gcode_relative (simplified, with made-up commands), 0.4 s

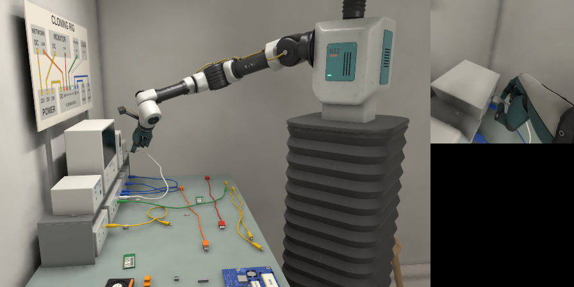R 260 -765 142, 23 -27 -93, -68 -73 5, 3, tips 18 32 107, 18 56 109, 7 44 64, -10 43 57, -22 42 52. Base. Camera 1101 370 470, -75 -62 -21, -64 77 0

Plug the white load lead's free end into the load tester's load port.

G91 G1 X-0.9 Y-0.9 Z-1.6 A0.0 B0.0 C0.0 S0.0
